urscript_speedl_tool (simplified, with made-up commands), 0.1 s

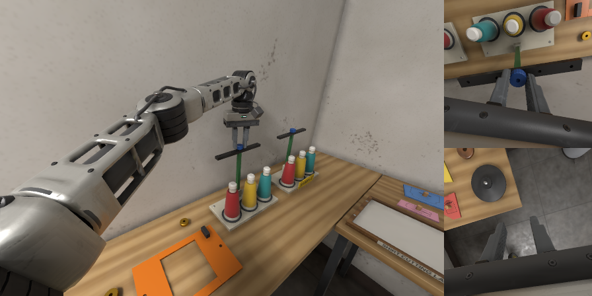R 772 255 -138, 22 97 14, 51 0 -86, 38. L 63 242 549, -1 100 0, -98 0 -21, 25. Base. Head 35 25. Camera 1266, 0 42 91, 100 0 0

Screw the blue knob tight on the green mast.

right: speedl(in_tool([0.000, 0.000, 0.000, 0.00, 0.00, 0.00]), a=5)
right: rq_move(168)
left: speedl(in_tool([0.005, 0.000, 0.000, 0.01, 0.00, 1.90]), a=5)
left: rq_move(212)
set_base([0.000, 0.000, 0.00])
set_head([0.00, 0.00])
